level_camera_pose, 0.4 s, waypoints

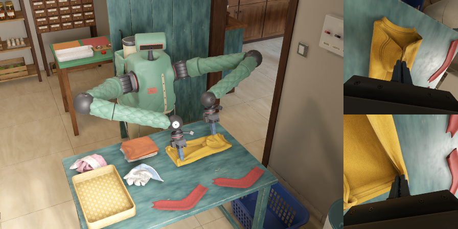R 45 1248 1501, 17 93 -31, 41 -36 -84, 4. L 242 1200 1677, 18 93 -32, 41 -36 -84, 2. Base. Camera 1282, 0 54 84, 100 1 0
R511812625517593469541464416004 L560800669518593468541464416002 B500500500

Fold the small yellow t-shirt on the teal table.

R511813626519592465541460418006 L559807673520592465540460418000
